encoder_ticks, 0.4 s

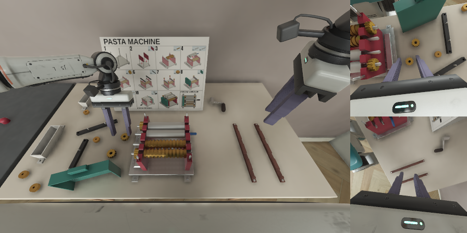R joints 126 63 -108 122 111 -95 -5, 360 -270 218, 0 -1 -100, 88 -48 0, 37. L joints 92 40 -105 89 -69 92 48, 397 217 52, -42 -1 -91, -1 100 0, 51. Torso joints 383. Base. Head 0 53. Camera 144 0 494, 60 0 -80, 0 -100 0
3482,2764,824,3432,3312,971,1995,37,3092,2500,849,3061,1258,3100,2590,51,383,0,0,2048,2048,2652

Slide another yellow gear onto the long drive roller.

3482,2764,824,3432,3311,971,1995,37,3069,2497,842,3055,1242,3079,2584,51,383,0,0,2048,2047,2652
